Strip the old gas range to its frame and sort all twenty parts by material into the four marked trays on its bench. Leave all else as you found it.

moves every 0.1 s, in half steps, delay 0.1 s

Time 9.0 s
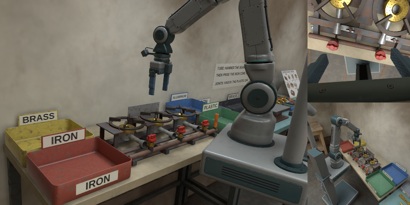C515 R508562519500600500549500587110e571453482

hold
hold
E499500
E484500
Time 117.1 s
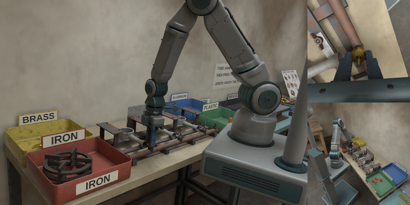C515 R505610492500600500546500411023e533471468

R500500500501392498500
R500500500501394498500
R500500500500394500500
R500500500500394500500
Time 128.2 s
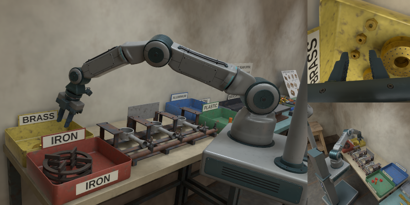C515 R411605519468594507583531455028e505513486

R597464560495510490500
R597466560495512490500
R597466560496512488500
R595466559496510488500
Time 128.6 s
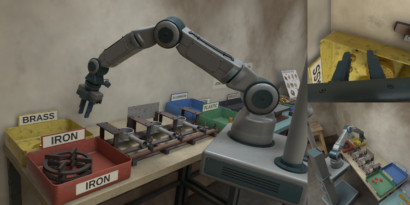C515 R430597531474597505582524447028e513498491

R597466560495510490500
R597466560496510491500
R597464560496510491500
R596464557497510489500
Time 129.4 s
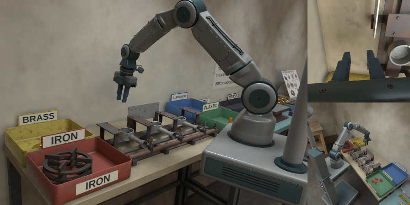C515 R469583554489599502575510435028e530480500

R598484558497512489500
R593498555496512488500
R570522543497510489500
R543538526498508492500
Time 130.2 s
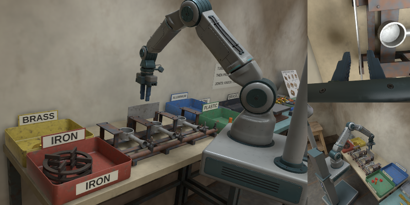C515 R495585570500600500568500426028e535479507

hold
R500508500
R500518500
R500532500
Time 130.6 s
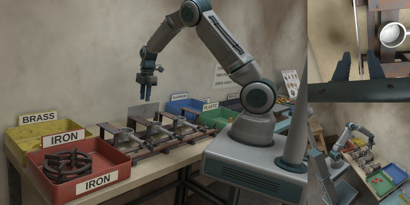C515 R495585570500600500568500426028e535479507

R500542500
R500540500
R500532500
R500518500
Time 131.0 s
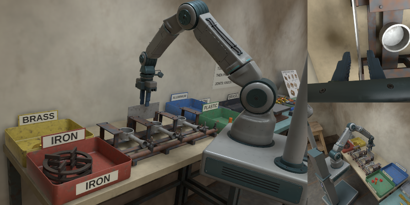C515 R495593570500600500568500426028e533482509

hold
hold
R500500500500500500472
hold
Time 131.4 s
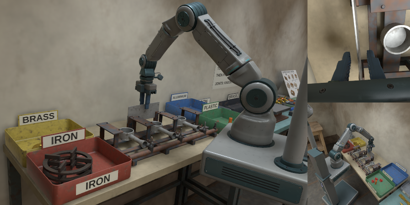C515 R495595570500600500568500426028e532483510

hold
hold
hold
hold
R500470500
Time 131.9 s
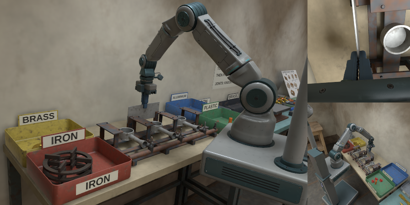C515 R495595570500600500568500426002e532483510

R502440501
R506428509503500502500
R514440520506500506500
R533462549510500511500
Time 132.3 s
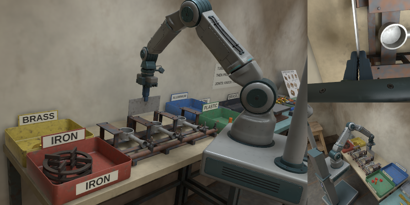C515 R495585571499600502568502426002e535479507

R554480576515500514500
R567492593517500515500
R570498597517500515500
R571502598517500515500
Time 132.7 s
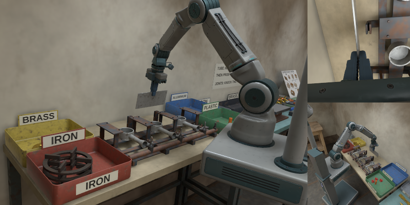C515 R506581586490599511567515427002e543475511

R571504598517500515500
R571504598517500515500
R571502595515500514500
R571502595515500514500
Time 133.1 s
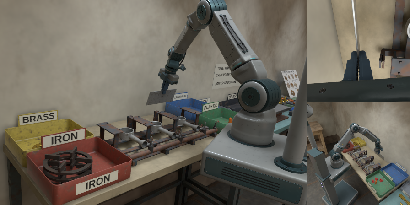C515 R520582606479595522565530430002e553475522

R571502595515500514500e569518559
R571504598516500512500e574522559
R572502596516500512500e575526558
R571502595517500515500e573532557
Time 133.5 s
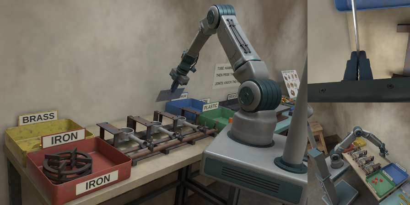C515 R535583626471590532561543434002e566479534

R571502595517500515500e574538555
R571508595517500515500
R569514594517500515500
R565532589517500515500
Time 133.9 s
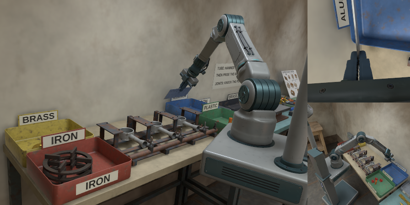C515 R549584645462583541556556439002e581487545

R558550581515500514500
R547576564513500513500
R533592549512500512500
R518604528509500508500
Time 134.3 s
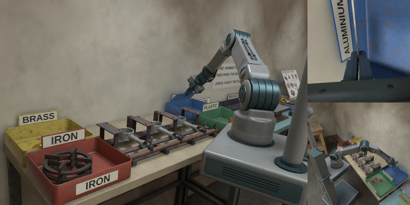C515 R560595660455574549550567445002e596502556

R508598514
R501572503
R497538501502500501540
R497512498502500501540
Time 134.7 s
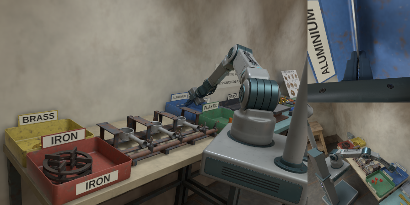C515 R562612664453571552548570447002e603519562

R498504496500500500540
R498502499500500500540
R498500499500500500536
hold
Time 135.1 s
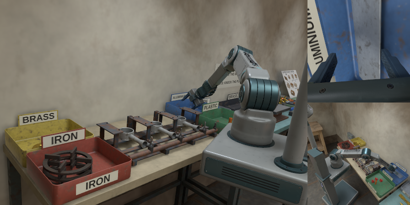C515 R562613664453571552548571448084e604520562

hold
hold
hold
R514496485
R527490472
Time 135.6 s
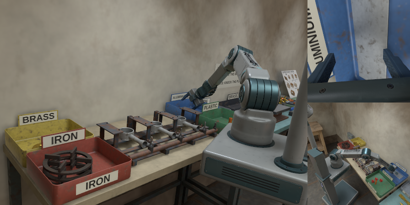C515 R562613663453571552548571448084e604520562

R532476468
R524460472
R513436482499496497500
R507416488500494493460
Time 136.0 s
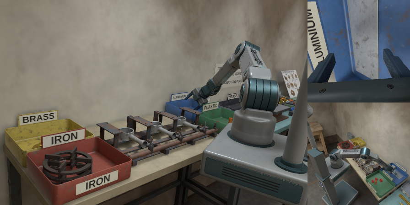C515 R567609658453571552548571448084e610513559

R504406479501488487460
R503410464502480478473
R507428450502476473500
R507450443501474472500
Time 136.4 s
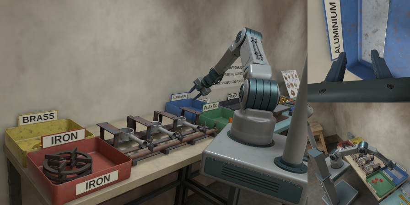C515 R568591653455574549558566453042e606497553

R509474435501472472500
R509484433501470472500
R509498428500470474500
R509504428500470474500
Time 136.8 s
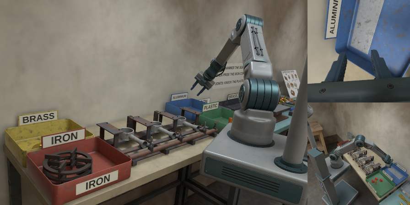C515 R570584641461582542578553467042e601485544

R510512426497470475500
R510514426497470475500
R508518425497470475500
R509518424496468476500
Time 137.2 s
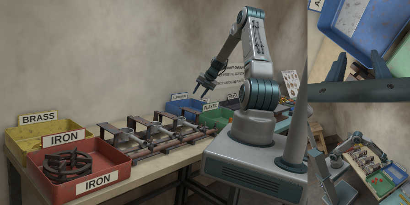C515 R572586626469589534591538485042e599478538

R509516424495466478500
R509516424495466478500
R509518424495466478500
R509516424494468480500
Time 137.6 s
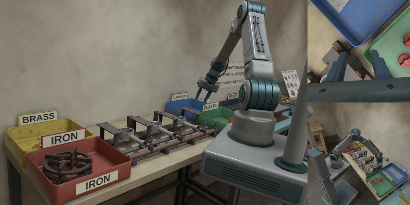C515 R574589611476594526597523507042e596473533

R510516426493466481500
R510518426493466481500
R509520428493466481500
R509522428490466482500
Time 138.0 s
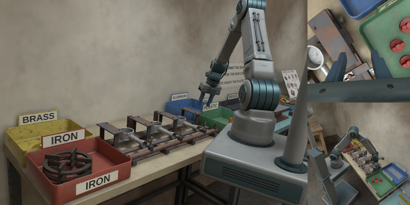C515 R576593595484597517595510529042e594469528

R510526431489466484500
R509532433489464484500
R507540439488464485500
R507550446490466487500
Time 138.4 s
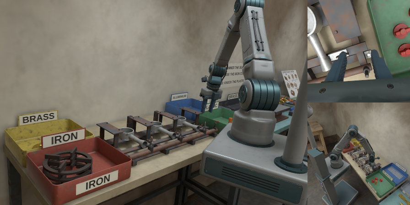C515 R578598581493599508586502551042e590467526

R506564464490474489500
R504572479493482493500
R501556494
R501532498
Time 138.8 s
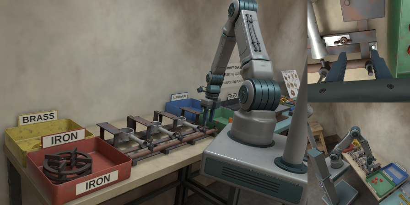C515 R579610573500600501574500567042e587473533

R500512500500500500500
hold
hold
hold
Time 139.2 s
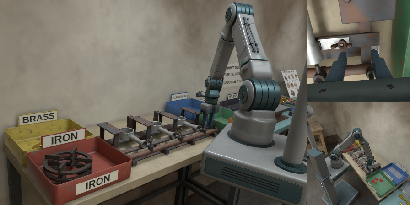C515 R579615573500600500574500568042e586476536

R504498517
R506500532
R500500535
R490500524
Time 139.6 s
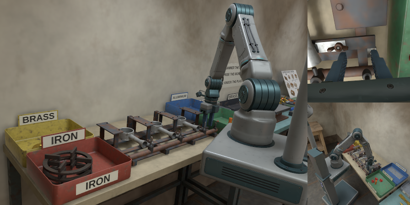C515 R580615576500600500574500568042e587477537

R485498517
R480498521
R479498522
R479500520
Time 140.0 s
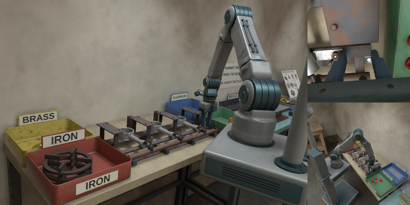C515 R578615580500600500573500568042e585478539

R473500509
R467500496
R469500478
R481500465
